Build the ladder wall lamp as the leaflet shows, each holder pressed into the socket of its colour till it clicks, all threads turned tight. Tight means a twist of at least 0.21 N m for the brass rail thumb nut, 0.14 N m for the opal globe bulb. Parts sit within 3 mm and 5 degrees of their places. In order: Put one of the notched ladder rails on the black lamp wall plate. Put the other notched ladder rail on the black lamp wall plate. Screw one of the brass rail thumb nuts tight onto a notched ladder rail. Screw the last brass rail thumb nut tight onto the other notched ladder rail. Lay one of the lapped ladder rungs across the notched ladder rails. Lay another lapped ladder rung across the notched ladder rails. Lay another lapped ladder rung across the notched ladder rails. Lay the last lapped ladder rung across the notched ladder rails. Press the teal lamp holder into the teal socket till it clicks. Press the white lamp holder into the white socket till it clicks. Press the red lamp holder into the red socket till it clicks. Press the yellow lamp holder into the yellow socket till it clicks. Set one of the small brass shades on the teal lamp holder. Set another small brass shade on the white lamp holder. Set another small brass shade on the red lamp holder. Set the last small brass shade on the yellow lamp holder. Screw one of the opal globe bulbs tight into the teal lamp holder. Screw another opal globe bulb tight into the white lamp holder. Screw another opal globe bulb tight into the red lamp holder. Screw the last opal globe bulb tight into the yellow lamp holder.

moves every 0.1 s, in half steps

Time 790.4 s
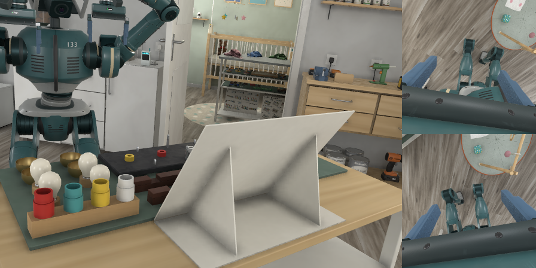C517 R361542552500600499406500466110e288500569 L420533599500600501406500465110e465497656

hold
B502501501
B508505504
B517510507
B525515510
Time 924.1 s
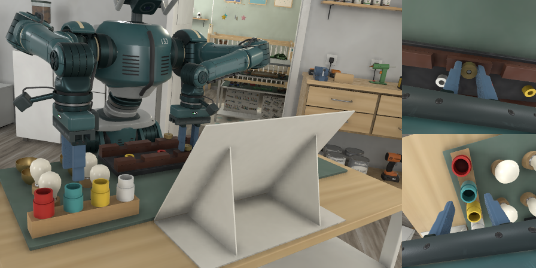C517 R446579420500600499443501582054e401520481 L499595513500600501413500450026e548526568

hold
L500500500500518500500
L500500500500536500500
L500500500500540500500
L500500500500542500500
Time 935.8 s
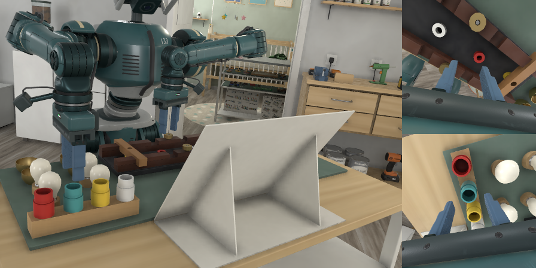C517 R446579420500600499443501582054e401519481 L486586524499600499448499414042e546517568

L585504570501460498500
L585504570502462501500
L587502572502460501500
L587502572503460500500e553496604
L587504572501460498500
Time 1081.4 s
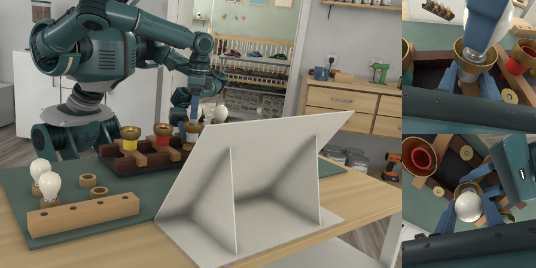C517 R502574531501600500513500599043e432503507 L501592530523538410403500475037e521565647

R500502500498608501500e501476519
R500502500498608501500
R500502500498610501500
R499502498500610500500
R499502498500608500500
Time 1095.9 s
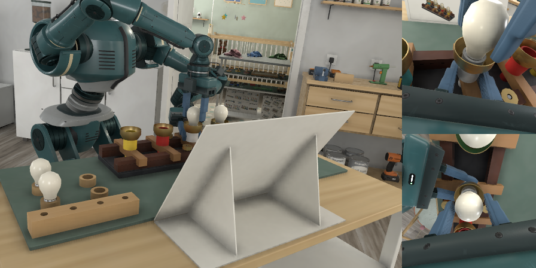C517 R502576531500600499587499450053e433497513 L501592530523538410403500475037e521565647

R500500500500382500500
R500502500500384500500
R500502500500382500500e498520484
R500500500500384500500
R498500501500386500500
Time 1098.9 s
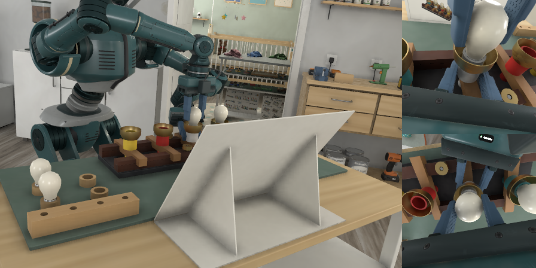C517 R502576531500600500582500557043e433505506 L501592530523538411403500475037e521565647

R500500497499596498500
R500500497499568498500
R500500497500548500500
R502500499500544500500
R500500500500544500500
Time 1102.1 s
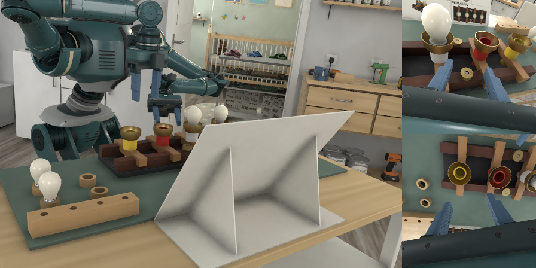C517 R467557497501600500554500584061e392503488 L481584537523538410403500475056e520567641

R426522430498428501500e423536481 L465502471
R426522430500430500500e424538485 L475500481
R426522430500430500500e427538490
R426522430500428500500 L496500498
R426520430500428500500
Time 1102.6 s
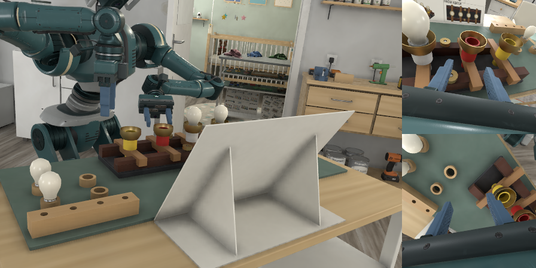C517 R446563478501600500490500599061e371514484 L476584533523538410403500475056e517569634

R426522430498430501500
R427522431498430501500
R428524433500430500500
R427530431500430500500
R433540437498434501500
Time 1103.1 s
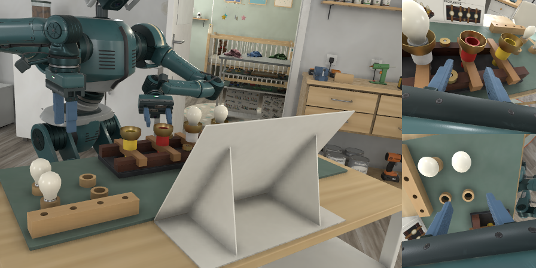C517 R426570459500600500431500572061e356525486 L475584533523538410403500475056e517569634

R445552446498444501500
R461558462498460501500
R482552481500482500500
R497534495
R500516500
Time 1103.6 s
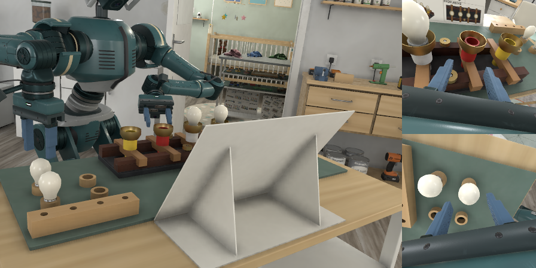C517 R417583450500600500413500549061e352530487 L476584533523538410403500475056e517569634

hold
hold
R500514503
R500530503
R500542500
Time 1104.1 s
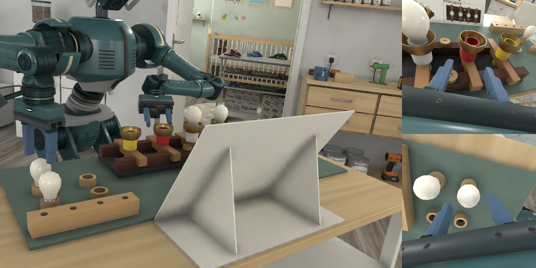C517 R417587450500600500413500549061e351531487 L476584533523538410403500475056e517569634

R500544500
R500538500
R500528500
R500516500
hold
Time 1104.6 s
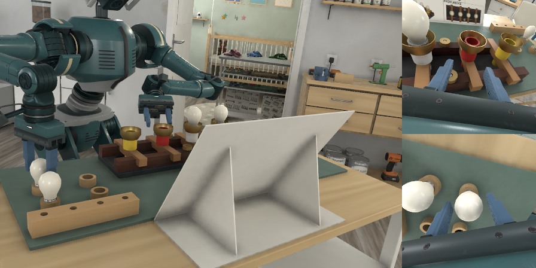C517 R417595450500600500413500549061e352532487 L476584533523538410403500475056e517569634

R500500500
R500498500500500500460
R500500500500500500460
R500500500500500500460
R500500500500500500460
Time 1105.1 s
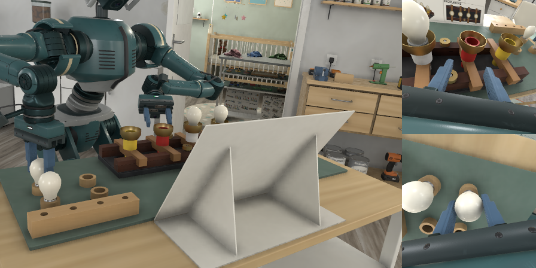C517 R417596451500600500413500549044e352532487 L475584533523538410403500475056e517569634

R500500500500500500490
R500500500500500500490
R500500500500500500490
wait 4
R500474500 L504506485
R504448502500496500500 L508514470
R510426510500488500500 L510516466
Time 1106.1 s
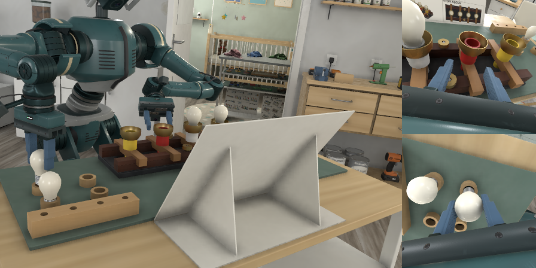C517 R418588451500600500412500547043e351532487 L477586529523538410403500475056e517569632

R521412522500480500500 L510516466
R536416538500466500500e523468494 L510512469
R551432552500450503500 L508512470
R562450564500438503500 L509510474
R569468571500432500500 L506510477
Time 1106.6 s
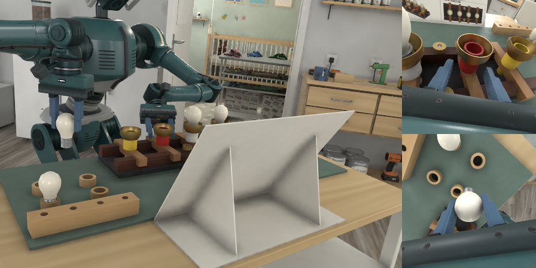C517 R430570464499600499400499506043e358525485 L479589521523538410403500475056e515571628

R572478574502430499500 L505510479
R572484574503430500500 L505510479
R572486574502428499500 L505508479
R572486574502428499500e564466497 L506508481
R572486574500428500500e569464500 L504506488
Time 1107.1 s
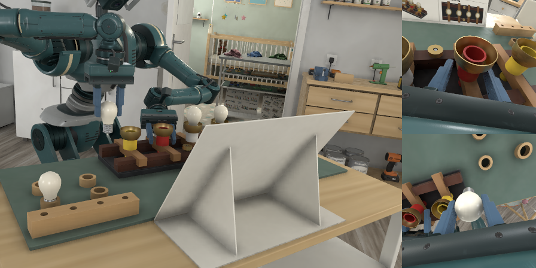C517 R450565484499600499419499442043e373517483 L480592515523538410403500475056e513571625

R573484573500430500500e576470503
R572486574500430500500e578476506
R572484574502430499500e579478511
R572486574502428499500e582480516
R572490571500430500500
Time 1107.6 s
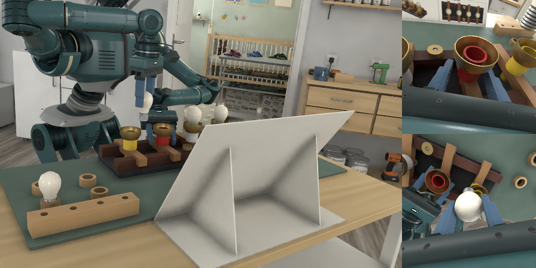C517 R470562505500600499473499404043e395510485 L480592515523538410403500475056e513571624

R569500571500432500500
R563510566502438499500
R540524540502462499500
R516534516499484498500
R501524502
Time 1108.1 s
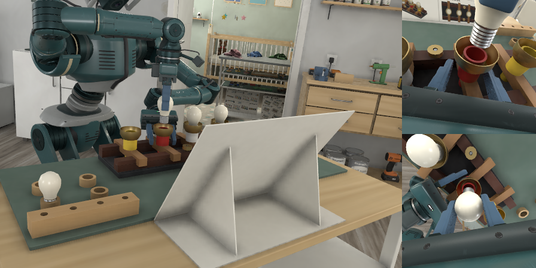C517 R481567516500600499510499401043e411511489 L480592515523538410403500475056e513571624

R499510498500500500500
R500500500
L500500500
R500500500
R500508500 L500500500503500500500
R500516500
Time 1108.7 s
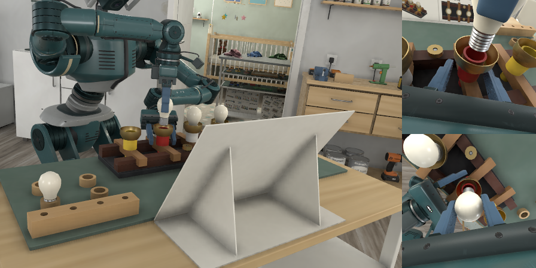C517 R481568516500600499510499401043e411512489 L480592515523539411403500475056e513571624

R500518500e500500500 L500498500
R500516500
R500518500
R500522500
R500516500
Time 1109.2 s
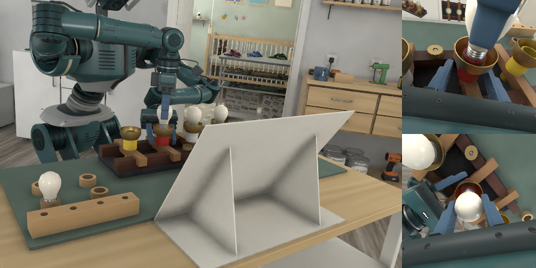C517 R481573516500600499510499401043e411513489 L480592515523539411403500475056e513571624

R500506500500508500500 L500500500500500500474
R500502500500546500500
R500502500503586500500
R500502500503606500500e498486504
R500502500500608500500 L500500500
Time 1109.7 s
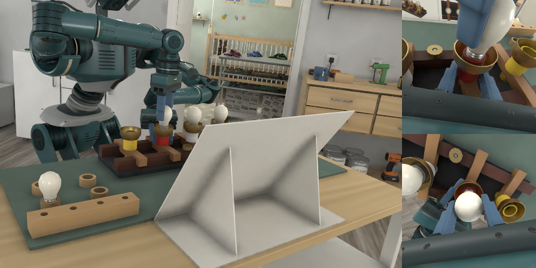C517 R481574516499600500458499409043e411512489 L480592515523539411403500475037e513571624

R501502502500610500500
R501502502500610500500e499484506
R501500502500610500500 L500500500500500500490
R500500500500608500500
R500500500502610499500e495482506
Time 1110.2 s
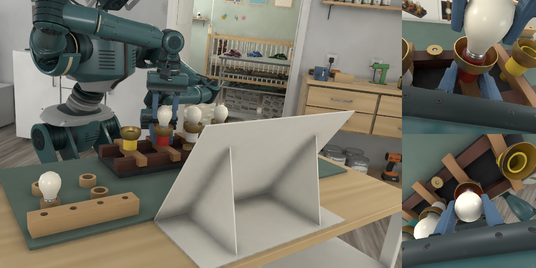C517 R481574516499600500401499489043e411508491 L480592515523539411403500475037e513571624

R500500500499610498500
R501500502499608498500
R501500502499608498500
R500500500500608500500e501478512
R502500499500610500500
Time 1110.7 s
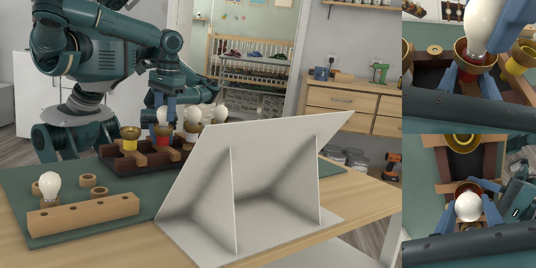C517 R481574516500600501438499579043e411502493 L480592515523538411403500475037e513571624

R502500499499610498500
R500500500499610498500e502474516
R500500500497610500500
R500500500498608501500e503490508
R500500500498608501500
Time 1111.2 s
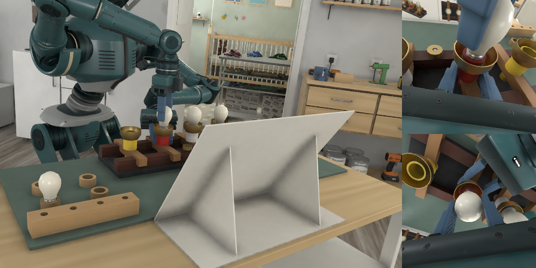C517 R481574516502600500535499594043e411497496 L480592515523538410403500475037e513571624

R499500498498610501500e502502499
R499500498498610501500
R499500498498608501500e503502500
R499500498498610501500
R499500498500610503500e504498502
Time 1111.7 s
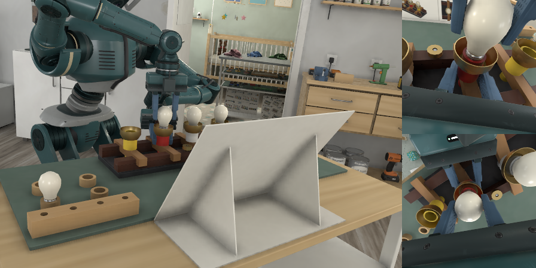C517 R481574516502600499598499518043e411497497 L480592515523539411403500475037e513571624

R499500498500610503500
R499500498498608501500
R497500500498608501500
R498500501501602502500
R500500500501564502500
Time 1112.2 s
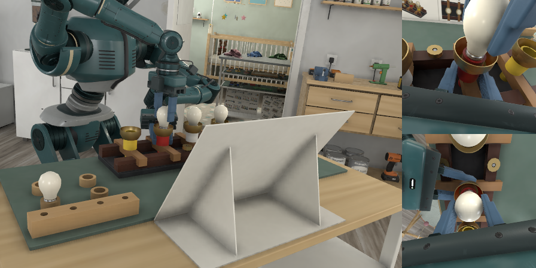C517 R481574516500600498568498427043e412493500 L480592515523539411403500475037e513571624

hold
hold
hold
R500500500502500499510
hold
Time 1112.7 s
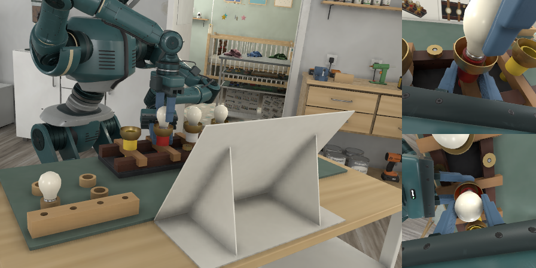C517 R481574516500600499560499420048e412492500 L480592515523539411403500475037e513571624

hold
hold
R500500500500476500500
R500500500500430500500
R500500500501398502500
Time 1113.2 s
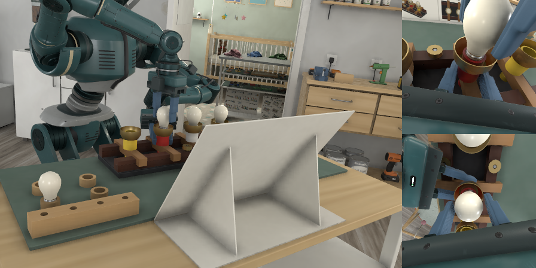C517 R481574516500600499584499445053e412494499 L480592515523539411403500475037e513571624

R500500500501388502500
R500500500500388500500
R500500500500388500500
R500500500500388500500
R500500500500388500500
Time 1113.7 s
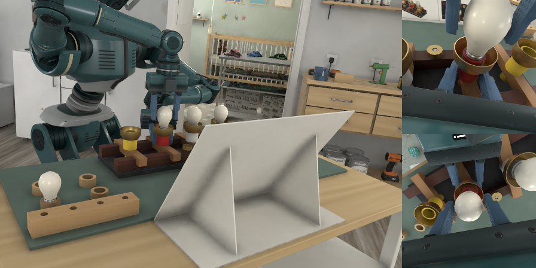C517 R481574516500600499589500546053e411502494 L480592515523539411403500475037e513571624

R500500500500388500500e498518490
R500500500502388499500
R500500500500386500500
R500500500500386500500e500516493
R500500500500386500500
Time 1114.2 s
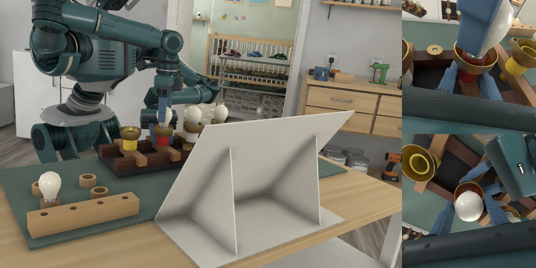C517 R481574516500600500504500600053e411507491 L480592515523539411403500475037e513571624

R500500500500388500500
R500502500500388500500
R500502500500388500500e502512496
R500500500500388500500
R501498502500388500500
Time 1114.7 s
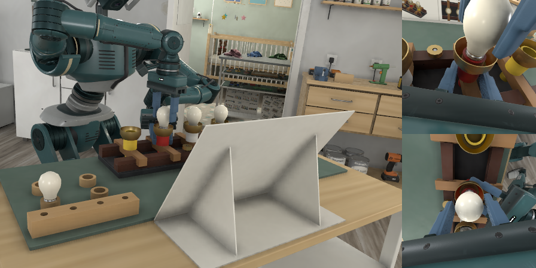C517 R481574516500600500415500552053e411511489 L480592515523539411403500475037e513571624

R500500500500390500500
R500500500500388500500e500512497
R500500500500388500500
R500500500500388500500
R500500500500388500500e500508497
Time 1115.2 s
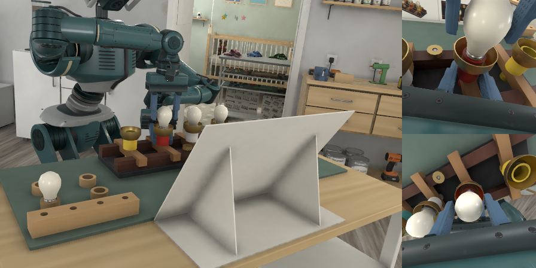C517 R481574516500600500412500452053e411516488 L480592515523539411403500475037e513571624

R500502500500386500500
R500500500500386500500
R500500500498388501500
R500500500498414501483
R500500500500458500500
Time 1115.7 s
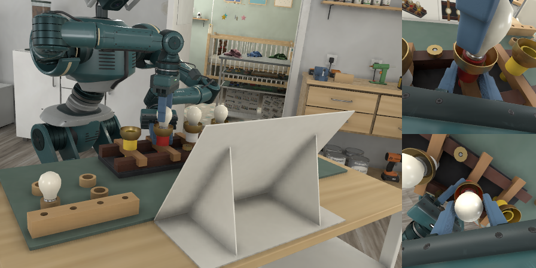C517 R481574516500600499485499401045e411519487 L480592515523539411403500475037e513571624

R500500500
R500500500500498500500
R500500500500526500500e500490503
R500500500500572500500
R500500500500606500490
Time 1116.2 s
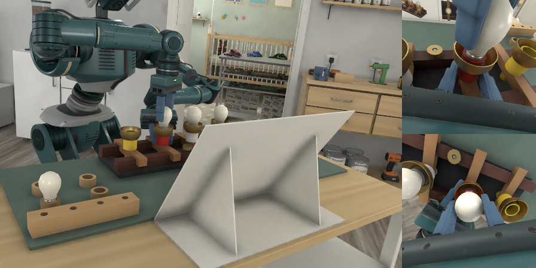C517 R481574516500600499453500412043e411518488 L480592515523539411403500475037e513571624

R500500500500616500500
R500500500500616500500e501484504
R500500500500616500500
R500500500500614500500
R500500500500614500500
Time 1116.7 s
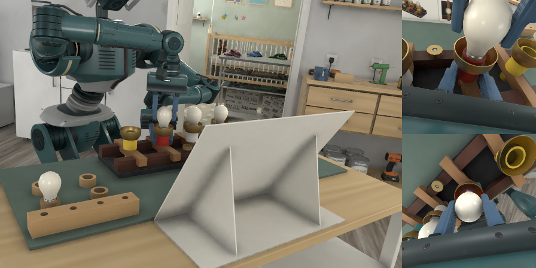C517 R481574516500600500400500500043e411515488 L480592515523539411403500475037e513571624

R500500500500616500500e499482506
R500500500499616498500
R500500500499616498500
R500500500500616500500
R502500499500616500500e500480507
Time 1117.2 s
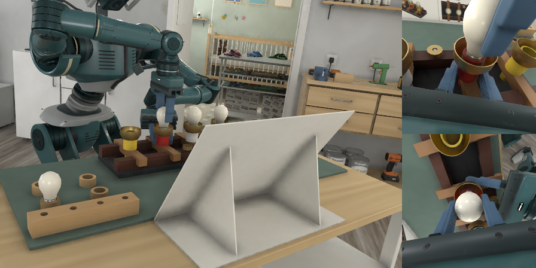C517 R481575516500600501453500588043e411511489 L480592515523539411403500475037e513571624

R502500499498614501500
R502500499498618501500
R500500500497616500500
R500500500497616500500e500476510
R500500500498614501500
